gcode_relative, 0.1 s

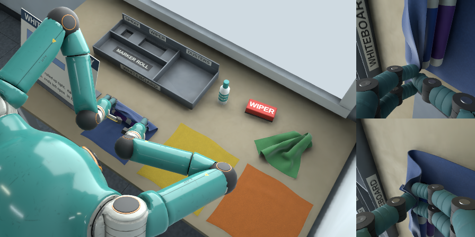R 428 28 51, 65 32 -69, -73 -1 -69, 0, tips 0 -8 145, 12 4 147, -12 3 146. L 427 184 51, 65 30 -69, -73 0 -68, 0, tips 0 5 146, 12 -5 147, -12 -4 146. Base. Camera -84 -482 1264, 43 30 -85, 61 -79 3

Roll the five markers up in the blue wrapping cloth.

G4 P0
